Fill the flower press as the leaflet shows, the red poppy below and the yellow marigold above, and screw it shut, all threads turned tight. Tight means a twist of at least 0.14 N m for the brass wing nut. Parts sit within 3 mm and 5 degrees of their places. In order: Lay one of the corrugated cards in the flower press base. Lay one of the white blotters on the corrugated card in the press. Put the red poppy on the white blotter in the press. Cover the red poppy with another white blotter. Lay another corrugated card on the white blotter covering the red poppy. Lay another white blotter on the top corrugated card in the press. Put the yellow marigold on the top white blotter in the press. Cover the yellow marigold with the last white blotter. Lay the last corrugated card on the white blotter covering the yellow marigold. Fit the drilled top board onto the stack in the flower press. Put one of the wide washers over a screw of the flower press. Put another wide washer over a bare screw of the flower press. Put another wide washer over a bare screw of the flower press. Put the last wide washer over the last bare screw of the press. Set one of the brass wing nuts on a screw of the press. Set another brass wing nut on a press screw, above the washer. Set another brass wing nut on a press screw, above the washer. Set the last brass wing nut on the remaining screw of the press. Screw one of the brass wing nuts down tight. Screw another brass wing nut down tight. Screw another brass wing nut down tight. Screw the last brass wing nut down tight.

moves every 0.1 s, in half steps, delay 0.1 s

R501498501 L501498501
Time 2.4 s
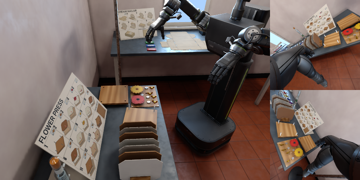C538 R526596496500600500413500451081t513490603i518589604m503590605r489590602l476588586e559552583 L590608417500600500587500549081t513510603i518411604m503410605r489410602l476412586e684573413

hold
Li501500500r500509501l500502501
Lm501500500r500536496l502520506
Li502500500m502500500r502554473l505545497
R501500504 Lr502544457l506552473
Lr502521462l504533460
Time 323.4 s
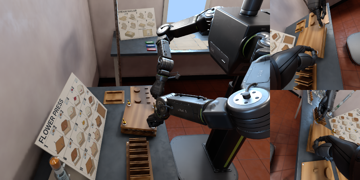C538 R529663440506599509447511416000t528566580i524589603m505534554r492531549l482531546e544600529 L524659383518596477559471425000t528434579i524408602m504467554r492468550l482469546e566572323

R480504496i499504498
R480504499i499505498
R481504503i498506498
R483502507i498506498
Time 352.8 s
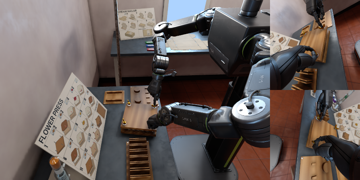C538 R527660443516596524449528419000t528566580i524592602m505534554r492531549l482531546e538595525 L522663386507599492561489422000t528434579i523404600m504467554r492468550l482469546e569576321

L518504500i504500500e509498495
L517502495e509496495
L517502493i502502501e510494494
L515502490
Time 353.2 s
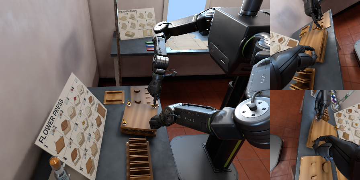C538 R527660443516596524449528419000t528566580i524592602m505534554r492531549l482531546e538595525 L525664386507599492561490422000t528434579i525402599m504467554r492468550l482469546e571576320

L512502487i501503501
L510502484i501505502
L507502483
L502500485i499508503
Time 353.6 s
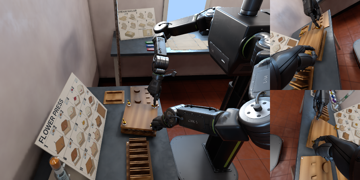C538 R527660443516596524449528419000t528566580i524592602m505534554r492531549l482531546e538595525 L527664384506599492561490422000t528434579i527401599m504467554r492468550l482469546e573576319

L500500484i498510504
Li497512505
Li497513506
L501502492i496515506
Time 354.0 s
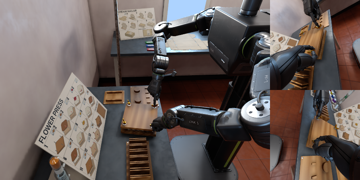C538 R527660443516596523449528418000t528566580i525593601m505534554r492531549l482531546e538595525 L527664383507599492561489421000t528434579i528400598m504467554r492468550l482469546e574575319

Ri498491503 L501502492
Li495516506
Li494517507
Ri498490503 Li494518507
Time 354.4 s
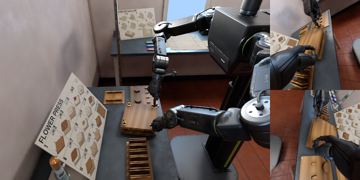C538 R527660443516596523449528418000t528566580i525593601m505534554r492531549l482531546e538595525 L527664383506599492561489421000t528434579i528401598m504467554r492468550l482469546e574575319

Li494519507
Li493520507
Li493521507
Ri498489504 Li492522507
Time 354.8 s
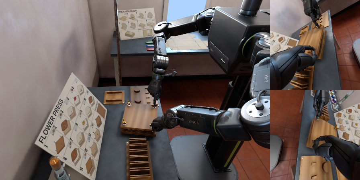C538 R527660443516596523450528418000t528566580i525593601m505534554r492531549l482531546e538595525 L527664383506599492561490421000t528434579i528402599m504467554r492468550l482469546e574575319

Li492521506
hold
Ri497488504 Li492521506
L501502492i492521506
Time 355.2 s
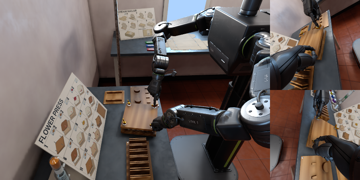C538 R527660443516596523450528418000t528566580i525594602m505534554r492531549l482531546e538595525 L527664383506599492560489421000t528434579i526404600m504467554r492468550l482469546e574575319

L499502496
L497502505i492522506
L495502515i493523505
L493494519i494522505
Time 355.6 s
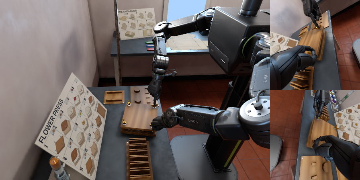C538 R527660443516596523450528418000t528566580i524593602m505534554r492531549l482531546e538595524 L527664384506599492560490421000t528434579i523407602m504467554r492468550l482469546e573575319

L493476517
R505520506 L481462512i497517502
R504516504i498489503 L463454506i497512501
R503508503 L432458502i498509501
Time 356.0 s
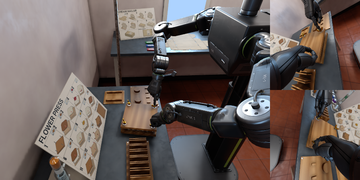C538 R527660442516596524450528418000t528566580i524592602m505534554r492531549l482531546e538595524 L525660387507599492561489421000t528434579i521419605m504467554r492468550l482469546e572575320

R501496501 L402472501i501496500
R497482503512500495500 L379486503i505484498e432486547
R488466505 L367492503i505483497e427498556
R468458507i500498500 L375494504i504489497e431506558
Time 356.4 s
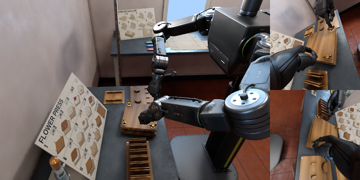C538 R527659442518595527450532420000t528566580i522584605m505534554r492531549l482531546e537594523 L510656387507599492561489421000t528434579i522415605m504467554r492468550l482469546e565572324

R446462508i501506498 L396496504i502495498e444512552
R417474509i502508498 L428498503
R394486513i502508498 L457498503
R379494514e483480478
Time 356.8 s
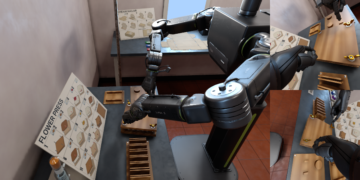C538 R517653444518594529450534420000t528566580i524589603m505534554r492531549l482531546e535590522 L494656387507599492561489421000t528434579i524408602m504467554r492468550l482469546e556573332

R373498516
R383498516
R403498514
R433498511
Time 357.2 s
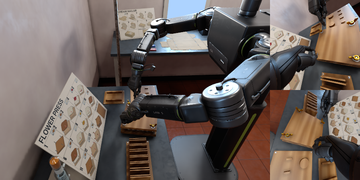C538 R498653446519594529451535420000t528566580i524592602m505534554r492531549l482531546e533587519 L492656387507599492561489422000t528434579i524408602m504467554r492468550l482469546e555574333

R463498506
hold
hold
hold
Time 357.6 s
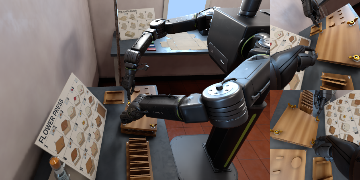C538 R491653447518594529450534420000t528566580i524592602m505534554r492531549l482531546e532587516 L492656387507599492561489422000t528434579i524408602m504467554r492468550l482469546e555574333

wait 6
R503502500 L504502502
R503506500 L506504500
R503514500 L506510500
R501520501 L504516499
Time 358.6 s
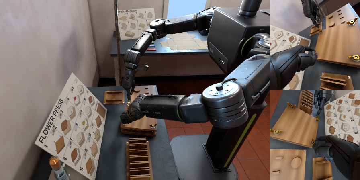C538 R491653447518594529450534420000t528566580i524592602m505534554r492531549l482531546e532587516 L492656387507599492561489422000t528434579i524408602m504467554r492468550l482469546e555574333

R503528503 L503522500
R503534503 L504528502
R507536505 L503526503
R507532507 L501522501
